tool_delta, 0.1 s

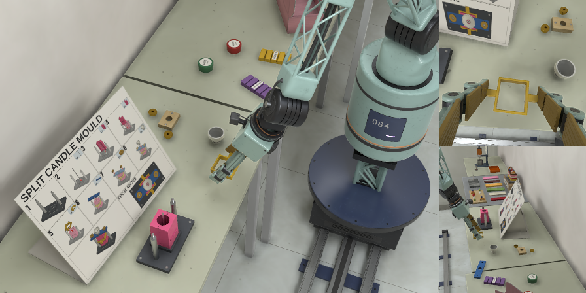R 15 1335 1085, -42 88 22, 42 -2 91, 97. Base. Camera 1419, 0 76 65, 100 0 0

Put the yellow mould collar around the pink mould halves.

R518477480506494485492 B500500500
